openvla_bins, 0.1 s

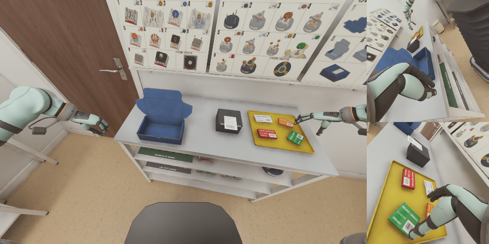R 578 28 570, -1 65 76, -70 -55 46, 78, tips 12 -6 105, 18 85 105, 3 84 106. L -339 43 503, 0 64 76, -98 17 -14, 2, tips 13 -32 104, 18 -47 106, 3 -47 105. Base. Head 0 45. Camera 548, 0 -65 -76

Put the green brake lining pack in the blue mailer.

129 132 132 128 128 129 246 128 128 128 128 128 128 128 128 128 128 128 128 128 128 128 8 128 128 128 128 128 128 128 128 128 128 128 128 128 128
